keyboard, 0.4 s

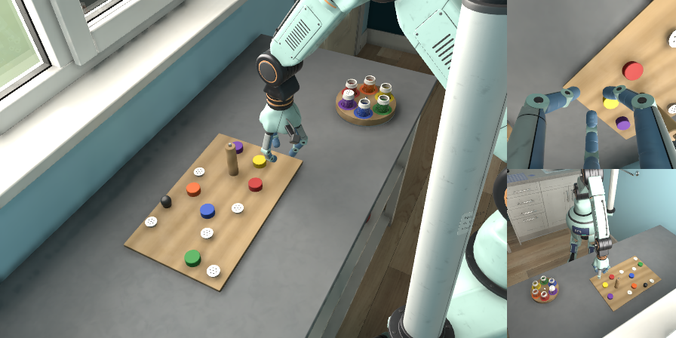R 18 774 804, -1 100 1, -98 -1 20, 39, tips 0 -28 147, 24 14 147, -24 14 147. Base. Camera 854, -5 72 69, 100 6 0

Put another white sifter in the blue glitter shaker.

> a63 f12 s74 e8
